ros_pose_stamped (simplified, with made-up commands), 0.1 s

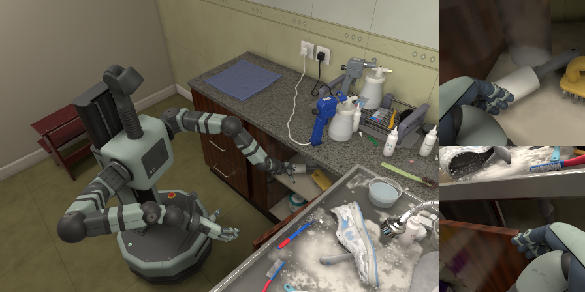R 552 -130 791, 20 84 -51, 92 -35 -21, 81, tips 13 -10 103, 18 89 104, 3 90 105, -11 90 102. L 592 420 500, 52 13 -84, 39 -92 10, 76, tips 13 5 105, 17 -84 105, 3 -83 105, -11 -85 102. Camera 940 -646 1713, -44 60 -66, 86 51 -11
right_pose: {position: {x: 0.5515, y: -0.1304, z: 0.7914}, orientation: {x: -0.743, y: -0.451, z: -0.349, w: 0.350}}
right_gripper: {position: 0.0806}
right_thumb: {thumb_x: 0.0125, thumb_y: -0.0103, thumb_z: 0.1033}
right_index: {index_x: 0.0178, index_y: 0.0890, index_z: 0.1043}
right_middle: {middle_x: 0.0033, middle_y: 0.0896, middle_z: 0.1053}
right_ring: {ring_x: -0.0105, ring_y: 0.0899, ring_z: 0.1022}
left_pose: {position: {x: 0.5922, y: 0.4197, z: 0.5004}, orientation: {x: -0.938, y: -0.204, z: -0.280, w: 0.006}}
left_gripper: {position: 0.0758}
left_thumb: {thumb_x: 0.0126, thumb_y: 0.0050, thumb_z: 0.1046}
left_index: {index_x: 0.0172, index_y: -0.0835, index_z: 0.1054}
left_middle: {middle_x: 0.0030, middle_y: -0.0832, middle_z: 0.1053}
left_ring: {ring_x: -0.0109, ring_y: -0.0846, ring_z: 0.1024}

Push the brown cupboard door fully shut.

right_pose: {position: {x: 0.5642, y: -0.1538, z: 0.7665}, orientation: {x: -0.726, y: -0.476, z: -0.357, w: 0.345}}
left_pose: {position: {x: 0.5682, y: 0.3786, z: 0.4780}, orientation: {x: -0.938, y: -0.203, z: -0.277, w: -0.038}}
left_thumb: {thumb_x: 0.0127, thumb_y: 0.0049, thumb_z: 0.1046}
left_index: {index_x: 0.0173, index_y: -0.0839, index_z: 0.1053}
left_middle: {middle_x: 0.0030, middle_y: -0.0834, middle_z: 0.1053}
left_ring: {ring_x: -0.0109, ring_y: -0.0852, ring_z: 0.1022}
